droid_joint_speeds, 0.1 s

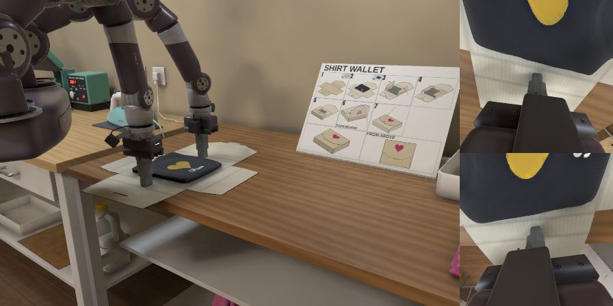R joints -49 46 30 90 2 13 4, 304 94 14, 0 0 -100, 68 -73 -1, 0. L joints 10 55 23 75 -1 26 -147, 497 268 14, 0 0 -100, -68 73 0, 0. Torso joints 754. Base. Camera 235 -951 397, 26 92 -29, 96 -29 -4

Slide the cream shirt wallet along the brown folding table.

[0.03, -0.02, 0.02, 0.03, 0.00, -0.03, -0.03, 1.00, 0.00, 0.00, 0.00, 0.00, 0.00, 0.00, 0.00, 1.00, 0.000, 0.000, 0.000, 0.00]
